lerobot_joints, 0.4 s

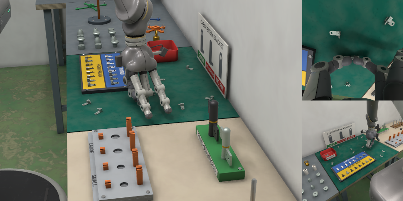R joints 6 49 -20 102 15 37 17, 575 -216 792, 2 -5 -100, 40 -91 5, 1, tips 0 -14 158, 30 124 158, 0 11 161, -30 121 160. Torso joints 758. Camera 521 -1571 1446, 6 90 -43, 100 -8 -2
{"j1.pos": 5.6, "j2.pos": 48.7, "j3.pos": -20.5, "j4.pos": 101.7, "j5.pos": 15.1, "j6.pos": 37.0, "j7.pos": 16.5, "grip.pos": 1, "thumb_x.pos": 0.0, "thumb_y.pos": -13.6, "thumb_z.pos": 158.3, "index_x.pos": 30.3, "index_y.pos": 123.6, "index_z.pos": 158.0, "middle_x.pos": 0.0, "middle_y.pos": 10.9, "middle_z.pos": 160.7, "ring_x.pos": -30.3, "ring_y.pos": 121.4, "ring_z.pos": 160.0, "t1.pos": 758.4}

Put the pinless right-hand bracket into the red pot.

{"j1.pos": 3.7, "j2.pos": 47.0, "j3.pos": -21.7, "j4.pos": 102.4, "j5.pos": 14.5, "j6.pos": 38.5, "j7.pos": 18.1, "grip.pos": 0, "thumb_x.pos": 0.0, "thumb_y.pos": -12.5, "thumb_z.pos": 156.6, "index_x.pos": 30.3, "index_y.pos": 119.5, "index_z.pos": 161.6, "middle_x.pos": 0.0, "middle_y.pos": 6.8, "middle_z.pos": 158.0, "ring_x.pos": -30.3, "ring_y.pos": 119.7, "ring_z.pos": 161.7, "t1.pos": 758.4}
